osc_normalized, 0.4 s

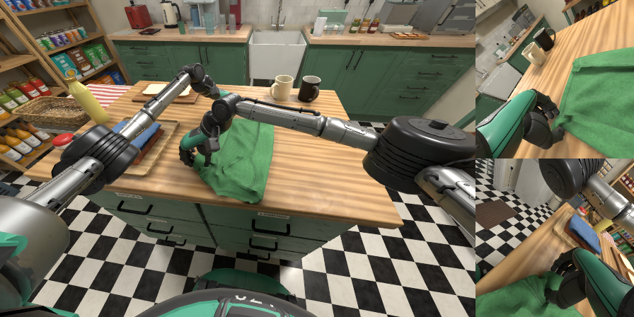R 424 190 919, 0 0 -100, -5 100 0, 33, tips 15 23 124, 21 72 125, 4 70 125, -12 71 121, -27 73 109. L 683 148 917, 0 -1 -100, -72 70 -1, 25, tips 15 -27 124, 21 -67 125, 4 -67 125, -12 -66 121, -28 -68 109. Base. Head 9 43. Camera 129 12 1308, 64 11 -76, 15 -99 -2

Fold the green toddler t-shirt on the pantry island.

[0.002, -0.032, 0.002, 0.000, 0.000, 0.000, 0.56, 0.001, 0.035, 0.000, 0.000, -0.040, 0.000, 0.000, -0.044, 0.000, 0.000, -0.044, 0.000, -0.001, -0.049, 0.000, 0.026, -0.020, -0.002, 0.000, 0.000, 0.000, 0.70, 0.001, -0.025, 0.000, 0.000, 0.039, 0.001, 0.000, 0.040, 0.000, 0.000, 0.044, 0.000, -0.001, 0.044, 0.000, 0.000, 0.000, 0.000, 0.000, 0.000]
